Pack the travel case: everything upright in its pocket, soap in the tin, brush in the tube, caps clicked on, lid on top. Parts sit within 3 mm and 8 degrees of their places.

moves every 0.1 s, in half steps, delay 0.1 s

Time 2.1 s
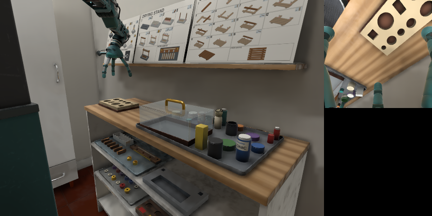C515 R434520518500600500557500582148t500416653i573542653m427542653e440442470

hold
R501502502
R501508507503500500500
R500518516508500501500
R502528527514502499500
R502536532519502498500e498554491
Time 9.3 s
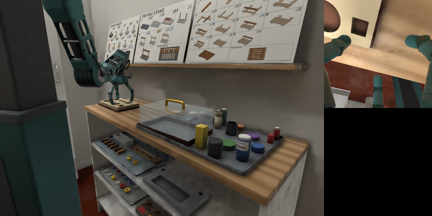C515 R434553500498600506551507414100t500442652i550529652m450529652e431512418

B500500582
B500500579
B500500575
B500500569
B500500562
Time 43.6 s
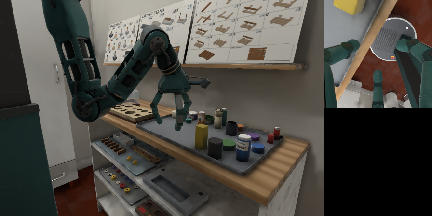C515 R509546382500600500425500434070t500457653i537522652m462522652e448532382

R502558502
R499568504498500500500
R500560502498500498500
R500554500
R500548500
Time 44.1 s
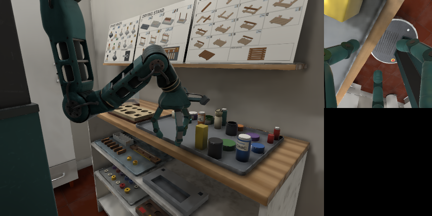C515 R509561383500600500425500434070t500457653i537521652m462522652e438533384

R500538500
R498528500
R496514497
R495504495
R491500492
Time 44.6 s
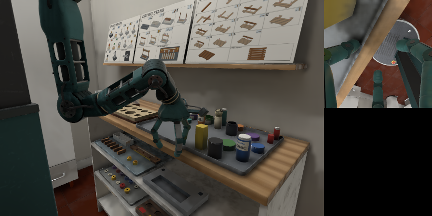C515 R508567382500600500425500434071t500456653i537522652m462522652e435533384

R488500490
R480500484
R474500477t500505499
R470500474
R468500472t500506499
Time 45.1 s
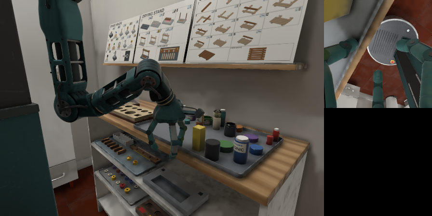C515 R503567378500600500425500434072t500454653i537522652m462522652e431533386

R470500472
R470500474t500506499
R476500477
R481500482
hold
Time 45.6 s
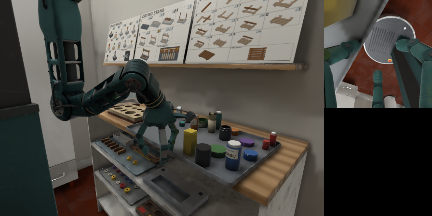C515 R497567372500600500425500434070t500457652i537521652m462522652e428533388

R498500500
hold
R502498502t500503500
hold
Rt500501500
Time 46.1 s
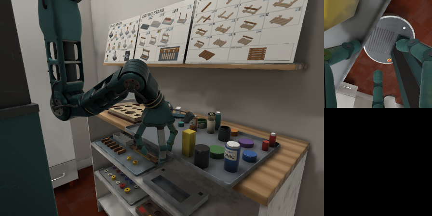C515 R497567372500600500425500434069t500459652i537521652m462522652e428533388

R500498500t500501500i498499500m502499500
R506482503500502500500t500499500i493496500m507496500
R513462506500504498500i490494500m510494500
R526438513501504496500i490494500m510494500
R540422517503506496500t500505500i496498499m503498499
R558416518503508494500t500517496i486492494m514492494
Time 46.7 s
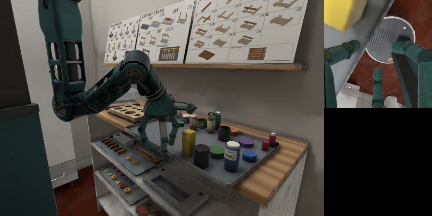C515 R500558374502600500423501436054t500458652i528516652m472516652e435533384

R572424519503510494500t500504500i498499500m503498500
R586442517503512494500t500503501
R599458515505514495500t500500502
R607476513505512495500
R610492511503512494500i498499500m502499500
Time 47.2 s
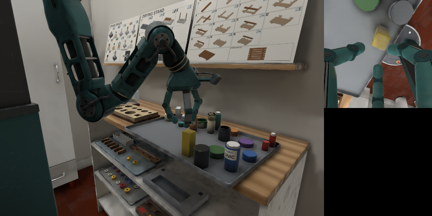C515 R522542379506600503417507444043t500468652i525514652m476514652e459530379

R610504509503512494500t500512496i485491494m515491494
R610510509503512494500t500502500i501500500m499501500
R608516509503512494500
R608520511503512492500
R608524509505512493500
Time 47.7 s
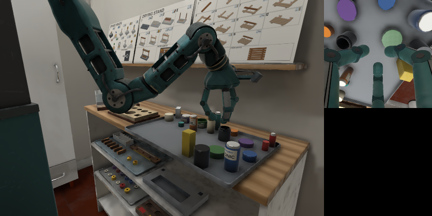C515 R550544381509599504412510454037t500472652i523513652m477513652e476523379

R608526509505512493500
R608528509503512494500
R604530510503510494500
R598530509503510492500
R584528507503510492500
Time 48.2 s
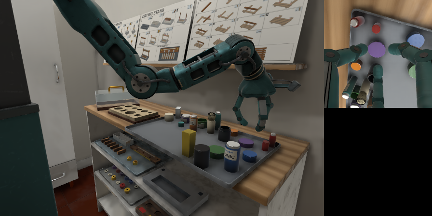C515 R578551385513599508408515463041t500471652i525514652m475514652e492511380

R562520505501508494500
R540514503
R518508499501502496500
R506504499
hold
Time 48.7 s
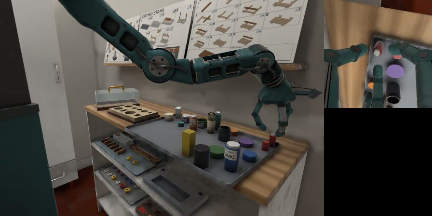C515 R591554386516598508407518468041t500471652i525514652m475514652e499504380

hold
R499514504495500503500t500502500i498499500m502499500
R501526508493500507500t500504500i496498500m503498500
R502530511t500504500
R501526506497500504500t500504500i496498500m504498500
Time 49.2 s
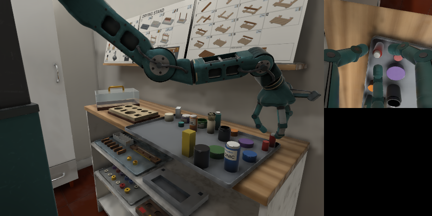C515 R591558386514599505407515467036t500474652i523513652m477513652e500503381

R500520502t500504500i496498500m503498500
R500514500t500504500i496498500m503498500
Rt500504500i496498500m504498500
Rt500504500i496498500
Rt500504500i496498500m504498500
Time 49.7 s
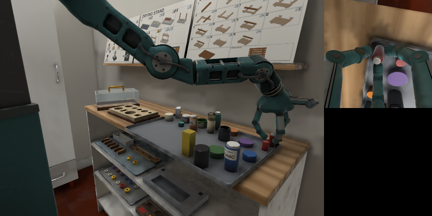C515 R591562387513599505407514467025t500480652i518510652m481511652e501502382

Rt500504500i496498500m504498500
Rt500504500i496498500m504498500
Rt500504500i496498500m504498500
Rt500505498i494496497m506496497
R500502500t500516491i480488487m520488487
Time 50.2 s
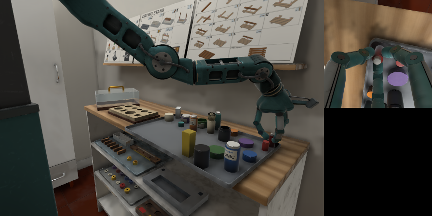C515 R591562387513599505407514467016t500484653i514508653m485509653e501502382

Rt500525483i469482474m531482475
R498498502t500528481i466480470m534480471
R491488505500498500500t500526482i467481471
R482476509500494500500t500525483i467481472m533481472
R467458516498490500500
